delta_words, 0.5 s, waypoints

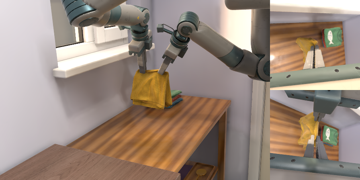R 99 271 1248, -33 75 58, 44 -42 79, 8. L 21 274 1295, 4 89 45, 45 -42 79, 3. Base. Camera 1285, -1 27 96, 100 5 0

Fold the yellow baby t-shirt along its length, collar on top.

R right 2 up 5 away 8 tipaway 1 open 1 L right 1 up 5 away 7 tipaway 1 close 1 B501500500
